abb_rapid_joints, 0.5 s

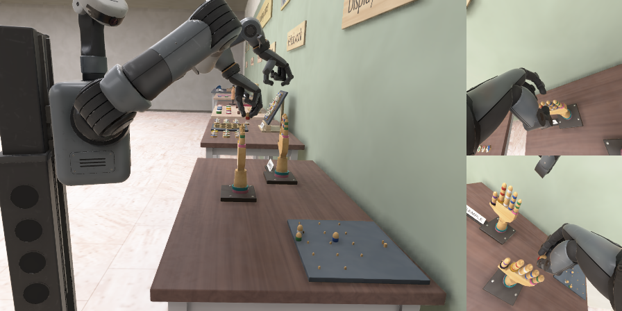R joints 126 35 -90 103 90 -84 107, 516 111 1034, -1 1 -100, 97 -24 -1, 6, tips 17 36 123, 24 58 124, 6 59 124, -13 42 57. L joints 98 65 -61 70 -98 85 -151, 658 196 1123, 0 0 -100, -100 -3 0, 14, tips 17 -25 107, 26 -68 110, 6 -44 75, -13 -40 67. Torso joints 511. Base. Camera 130 -974 1156, 29 93 -23, 96 -29 3
T_ROB_R: MoveAbsJ [125.6,35.0,-89.6,103.5,90.4,-84.2,106.9], vmax, fine, tool0;
T_ROB_R: g_MoveTo 6.4;
T_ROB_R: Set_thumb [17.1,35.8,123.3];
T_ROB_R: Set_index [24.5,58.1,124.4];
T_ROB_R: Set_middle [5.6,59.3,124.5];
T_ROB_R: Set_ring [-13.5,41.8,56.8];
T_ROB_L: MoveAbsJ [98.1,65.1,-61.3,69.9,-98.2,84.6,-151.4], vmax, fine, tool0;
T_ROB_L: g_MoveTo 14.2;
T_ROB_L: Set_thumb [17.1,-25.0,107.3];
T_ROB_L: Set_index [25.9,-67.8,109.5];
T_ROB_L: Set_middle [5.6,-43.7,74.7];
T_ROB_L: Set_ring [-13.1,-40.4,66.6];
Set_torso [510.6];
Set_base [0.0,0.0,0.0];

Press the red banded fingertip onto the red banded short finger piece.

T_ROB_R: MoveAbsJ [124.6,30.4,-89.4,101.9,88.2,-81.3,106.5], vmax, fine, tool0;
T_ROB_R: g_MoveTo 0.0;
T_ROB_R: Set_thumb [17.9,42.8,121.3];
T_ROB_R: Set_index [24.6,54.5,123.2];
T_ROB_R: Set_middle [5.6,56.1,123.0];
T_ROB_R: Set_ring [-13.3,41.9,56.7];
T_ROB_L: MoveAbsJ [98.1,65.2,-61.2,70.0,-98.2,84.6,-151.5], vmax, fine, tool0;
T_ROB_L: g_MoveTo 14.1;
T_ROB_L: Set_thumb [17.2,-25.0,107.3];
T_ROB_L: Set_index [25.6,-67.3,109.5];
T_ROB_L: Set_middle [5.6,-43.6,74.6];
T_ROB_L: Set_ring [-13.3,-40.7,66.2];
